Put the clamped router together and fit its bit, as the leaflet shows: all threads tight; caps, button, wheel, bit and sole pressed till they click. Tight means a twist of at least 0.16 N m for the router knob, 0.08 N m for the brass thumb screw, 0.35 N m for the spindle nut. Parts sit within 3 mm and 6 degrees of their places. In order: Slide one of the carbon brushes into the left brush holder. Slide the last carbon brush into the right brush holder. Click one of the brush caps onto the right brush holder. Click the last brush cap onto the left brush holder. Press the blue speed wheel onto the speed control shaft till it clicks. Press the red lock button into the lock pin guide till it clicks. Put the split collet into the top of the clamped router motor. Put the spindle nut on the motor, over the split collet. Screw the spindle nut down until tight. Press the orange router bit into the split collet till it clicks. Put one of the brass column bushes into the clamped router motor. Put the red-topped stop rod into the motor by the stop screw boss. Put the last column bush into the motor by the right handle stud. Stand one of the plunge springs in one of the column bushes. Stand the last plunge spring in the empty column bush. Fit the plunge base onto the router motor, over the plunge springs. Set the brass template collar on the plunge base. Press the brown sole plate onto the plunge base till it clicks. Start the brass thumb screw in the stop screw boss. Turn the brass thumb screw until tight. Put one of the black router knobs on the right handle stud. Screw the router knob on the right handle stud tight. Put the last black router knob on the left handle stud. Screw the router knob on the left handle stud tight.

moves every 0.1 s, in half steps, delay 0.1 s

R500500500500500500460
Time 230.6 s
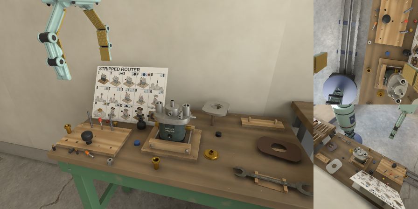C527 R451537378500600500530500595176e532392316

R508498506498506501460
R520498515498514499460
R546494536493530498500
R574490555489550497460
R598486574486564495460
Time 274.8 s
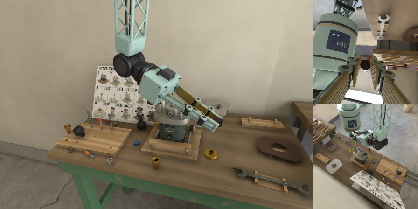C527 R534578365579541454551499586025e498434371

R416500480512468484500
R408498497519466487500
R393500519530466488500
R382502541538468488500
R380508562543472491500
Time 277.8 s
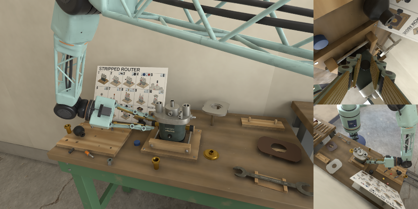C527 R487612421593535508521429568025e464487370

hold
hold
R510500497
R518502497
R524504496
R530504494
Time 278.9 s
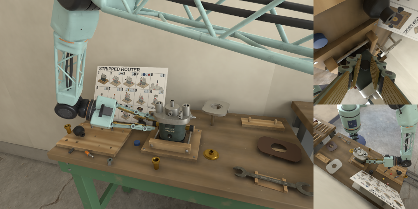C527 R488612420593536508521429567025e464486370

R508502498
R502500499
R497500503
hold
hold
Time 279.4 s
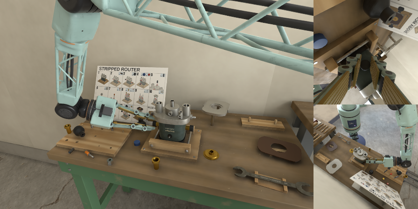C527 R488612420593536507522429567025e464487370

R501500502500498500513
R502500501
hold
hold
hold
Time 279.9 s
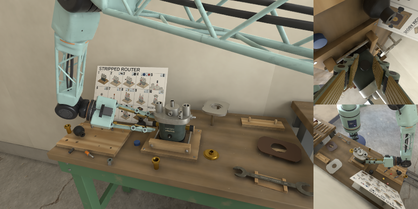C527 R488612420593536508521429567038e464487370

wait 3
R489496499
R479492497
R468488496
R466488496499500502500
R466492494489498513500
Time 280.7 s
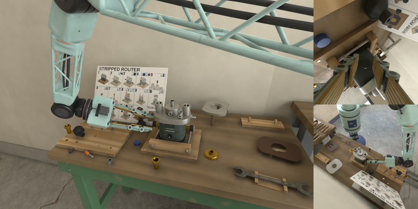C527 R483610420593536508521429568038e462487368

R469496492480496526508
R475502490471494540500
R477510490464492553500
R481514489464490559500
R482514486468488560500
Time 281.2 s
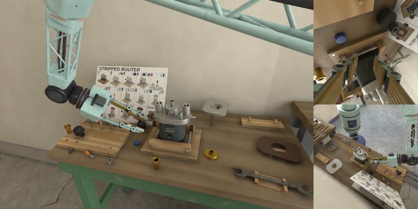C527 R475611417574567501535459584046e471465367

R484514488472488561500
R487514489476488560500
R489514488482488558500
R488514487489488554500
R491512490494490547500
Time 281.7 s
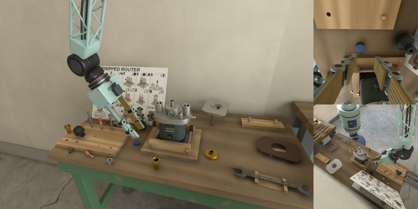C527 R472615414540592494535491593046e490441370

R492510494497492536500
R495506497498494525500
R497504497500496516500
hold
hold
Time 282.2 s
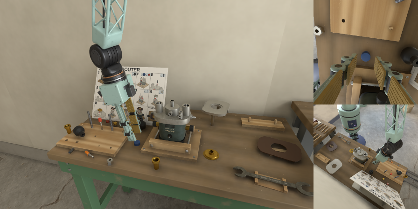C527 R470617413517598496530499596046e498433370

hold
R507510496498502501500
R513520495
R515534496
R512538497
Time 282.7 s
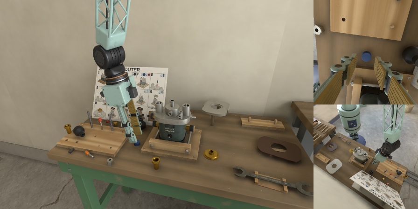C527 R472621412517598494530500595046e498436372

R506532498
R502522499500500500474
hold
hold
hold
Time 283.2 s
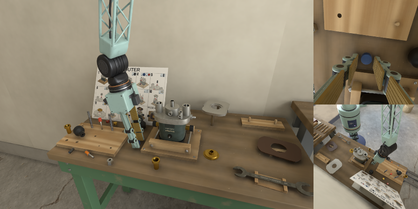C527 R473626412517598494530500595028e496439374

hold
hold
hold
R500500500500500500490
hold
hold
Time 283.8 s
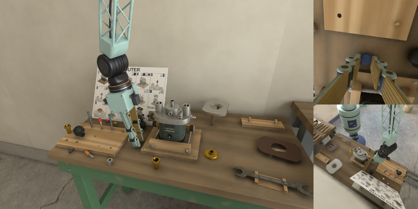C527 R473626412517598494530500595027e496439374

R500490500
R500480500
R500470500
R499468498
R499462490499498496500
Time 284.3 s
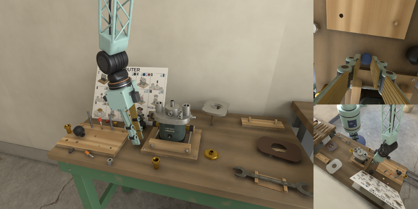C527 R473621412516599495530500595027e498435372

R500456475498494492500
R500454444499488482500
R501456417503482470500
R513464408509476456500
R527476419516472448500
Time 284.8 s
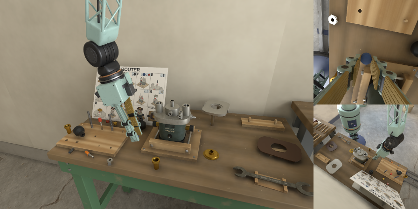C527 R473610398530595498520495598027e490428357

R537486435523470445500
R542492446529468443500
R543496458535464443500
R541498467537462445500
R539500474539462444500
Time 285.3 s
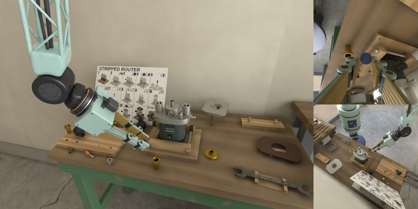C527 R484607383564570532484471594027e464440334

R534502481538460447500
R532504488536460449500
R529504491536462454500
R526508497534464456500
R527508499531464459500
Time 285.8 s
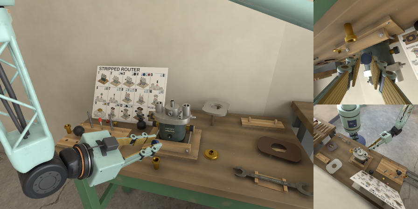C527 R493607379566520573437461567027e441472317

R529512507529464461500
R532516512526462464500
R532522521521464470500
R534524528517470477500
R530524529513478486500
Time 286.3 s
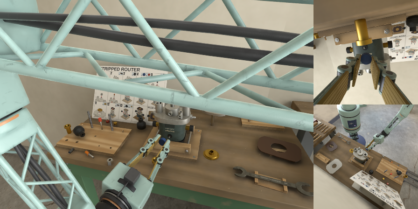C527 R500611383543490590412471539027e433509317

R523520527506486492500
R512514515
R506506507500498500500
hold
hold
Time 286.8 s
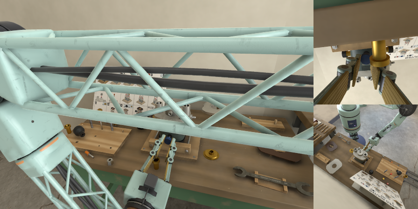C527 R504614388534483593408474529027e434519323

hold
R504500507
R505498513
R506500515
R503500512
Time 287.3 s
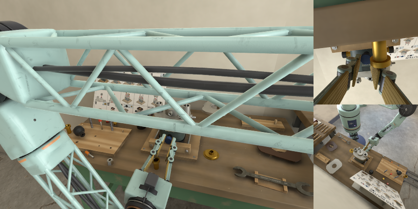C527 R505614390534484592408474530027e435518326

R503500512
R503500512
hold
R501500502
hold
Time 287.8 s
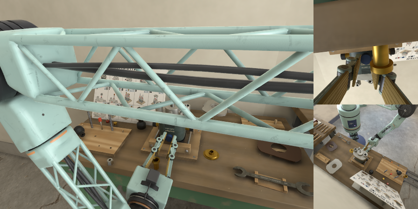C527 R506614392534484593408474529027e436518329

hold
R501500504
R503500510
R505498513
R506498517
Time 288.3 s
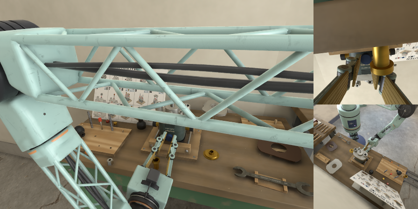C527 R506614393534484592408474530027e436518330

R508498525
R509496527
R509496527
hold
hold
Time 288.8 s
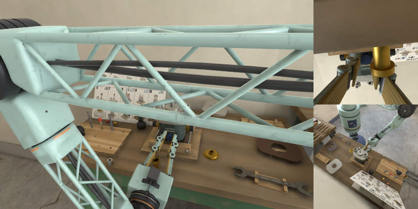C527 R506614393534484593408474529027e437518331

R506498515
R502500508
R501500502
R501500496
R501500496
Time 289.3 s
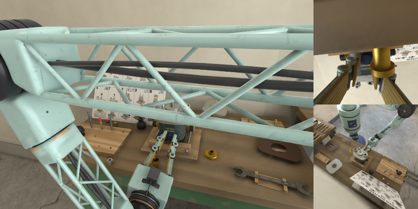C527 R506614393534484593408474529027e437518331

hold
hold
R501500498500500500513
R502500499
hold
hold
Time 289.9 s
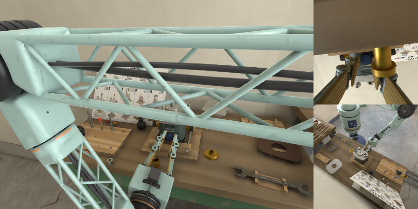C527 R506614393533484593408474529040e437518331

hold
hold
hold
R495500489
R492500475
R488500462
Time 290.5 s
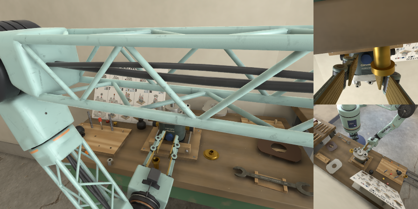C527 R505614390534484593408474529040e435518328

R487498456
R482496453499500498500
R476490455501500502497
R464472464503508518500
R453452479505520536500
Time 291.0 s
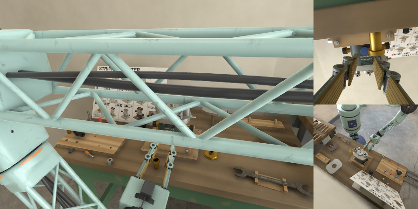C527 R500612379534484593409470529037e430514312

R453444502504530548500
R458446521503534553500
R463448534503534553500
R467450540501532553500
R466450544500532556500
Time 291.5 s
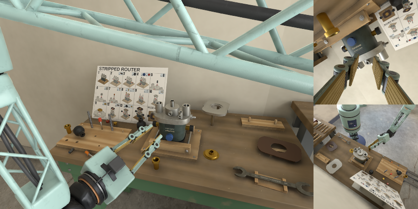C527 R489598384563504578444434549037e440476317

R463452549499534560500
R460458554500534562500
R459464556500534562500
R455470557500536562500
R453474560500536562500
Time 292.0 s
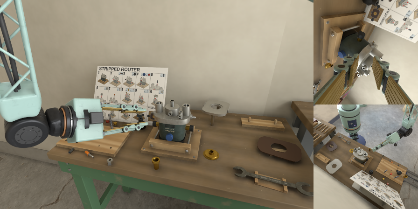C527 R476586399572547551512419558037e461443331

R449480565500536562500
R446486570501538562500
R441492577503542559500
R436498581502544557500
R432504588502548557500
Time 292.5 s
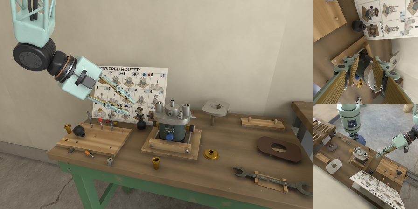C527 R462583417557577530565436542037e479430347

R429510593502550555500
R424520598501552551500
R421528601498552550500
R421540601498550550500
R423550601498548550500
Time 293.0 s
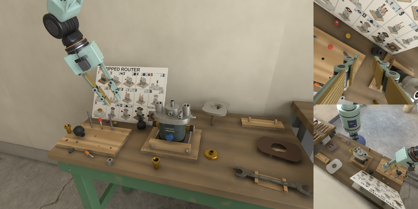C527 R442588442528596508596472501037e488440368

R428570591497544546500
R438592580498538540500
R455602557498526532500
R472600534499516521500
R489582515
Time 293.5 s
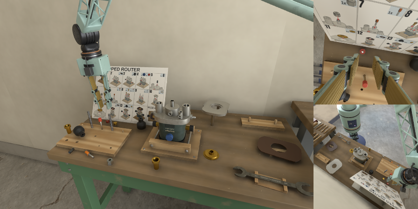C527 R427608461502600500596498471037e491461385

R496560501502502506500
R499534496
hold
hold
R501502498500500500500
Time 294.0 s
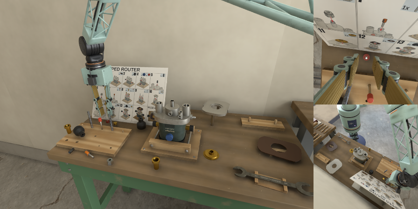C527 R427616461499600500595501470037e490465387

hold
hold
R499508496
R497518490
R498534486
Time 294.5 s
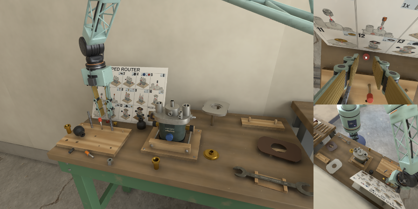C527 R427619460500600500595500470037e490466387

R499544488
R498542492
R499530496500500500474
R500514500
hold
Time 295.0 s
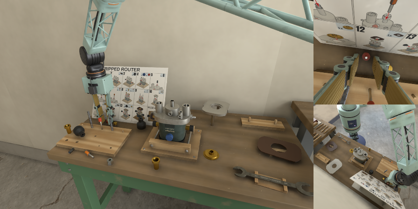C527 R426627458500600500595500470034e488470387

R500500500
hold
hold
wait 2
R500492500
R500484500
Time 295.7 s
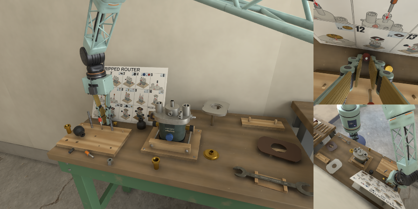C527 R426626458500600500595500470018e488470387

R500476500
R500472500
R500460500
R500442500502498499500
R503412495504496499500
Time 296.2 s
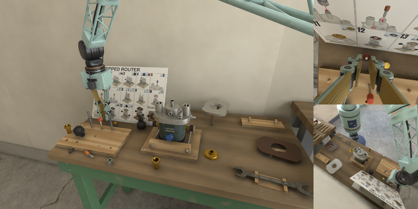C527 R427615458499600501596501471018e490463385

R507386488505490497500
R514372476509478485500
R522380463512464474500
R529420451513452462500
R534458442515444453500
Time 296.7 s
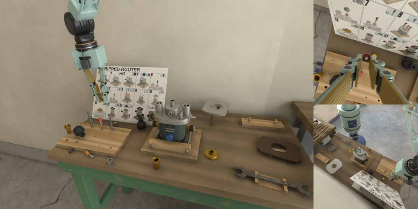C527 R432587449513598513599487500018e491440371

R534492440514440451500
R534496440515438453500
R534500440513436455500
R534500440511434456500
R534498440509436456500
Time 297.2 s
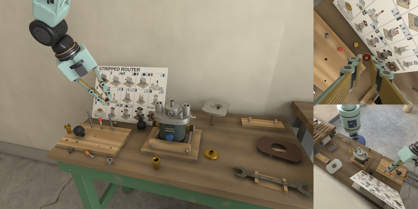C527 R441586434533586540572450549018e482432352

R533500442507438455500
R533502444504440453500
R531502444505442449500
R530504447507446447500
R528508447510448442500
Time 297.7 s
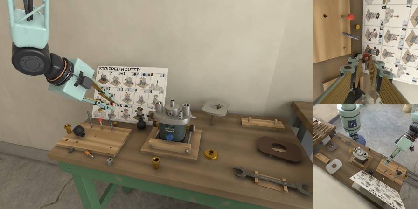C527 R449586420537569562518430569018e474429336

R527512452511452439500
R525516454515454438500
R524520459519458437500
R522524459521458437500
R521530460523460436500
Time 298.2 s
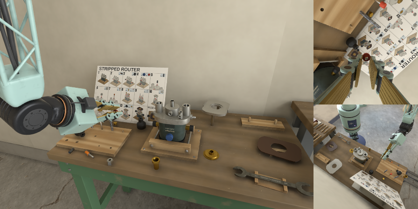C527 R456591408534536587446432550018e458444324

R521534460523460438500
R521542460523458438500
R521550460521456439500
R520562458520454441500
R522570457517454444500
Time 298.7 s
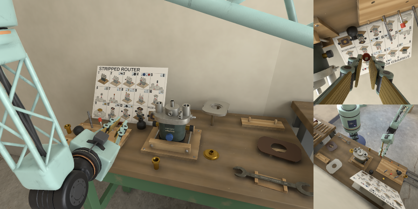C527 R461601398511510599408464514018e440476318

R525584454511454448500
R527594452504454451500
R521588462499464465500
R513570478497478480500
R506548492497492490500
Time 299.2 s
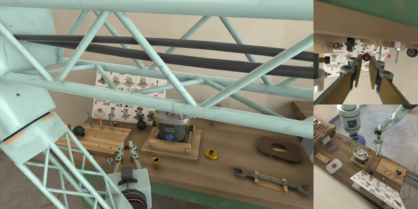C527 R466622388479507598402499479018e434510322

R503532497
R500520500
R500516500
R500510500
hold
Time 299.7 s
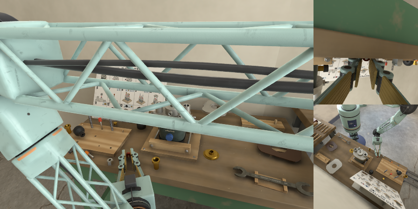C527 R466627387479508597402500479018e433516322

hold
R500500500498500501517
hold
hold
hold
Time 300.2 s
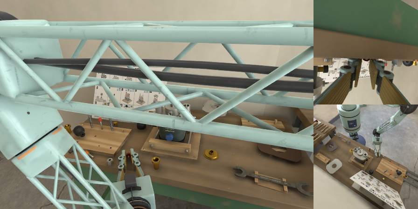C527 R466627387479509597402500479035e433515322

hold
hold
hold
hold
R500492500
R500482500
